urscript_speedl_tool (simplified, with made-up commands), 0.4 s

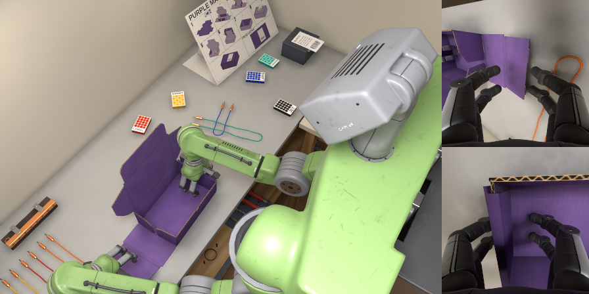R -86 1245 741, 1 100 2, -53 2 -85, 46, tips 19 -33 146, 18 29 146, -18 31 146, -18 -33 147. L -283 1197 435, 29 85 44, -45 53 -72, 48, tips 18 32 147, 18 -32 147, -18 -32 146, -18 31 147. Base. Camera 2043, 0 81 58, 100 0 0

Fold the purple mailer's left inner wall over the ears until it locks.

right: speedl(in_tool([0.001, -0.002, 0.000, 0.00, 0.00, 0.00]), a=5)
right: rq_move(137)
right: set_thumb([0.000, 0.000, 0.000])
right: set_index([0.000, 0.007, 0.002])
right: set_middle([0.000, 0.003, 0.001])
right: set_ring([0.000, 0.000, 0.000])
left: speedl(in_tool([-0.001, 0.006, 0.013, 0.01, 0.00, 0.00]), a=5)
left: rq_move(159)
left: set_thumb([0.000, 0.000, 0.000])
left: set_index([0.000, 0.000, 0.000])
left: set_middle([0.000, 0.000, 0.000])
left: set_ring([0.000, 0.000, 0.000])
set_base([0.000, 0.000, 0.000])
